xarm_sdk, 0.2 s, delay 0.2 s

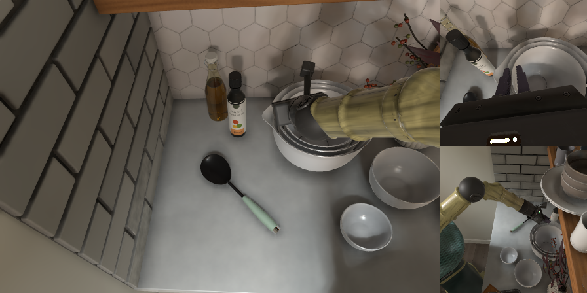R 321 674 221, 49 59 -64, 82 -57 10, 14. Camera -117 377 778, 34 47 -81, 74 -67 -8
arm.set_servo_cartesian([321.1, 674.1, 220.8, 171.2, -49.9, 61.9])
arm.set_gripper_position(106)

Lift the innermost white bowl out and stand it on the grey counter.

arm.set_servo_cartesian([323.9, 675.0, 213.1, 171.1, -49.9, 62.0])
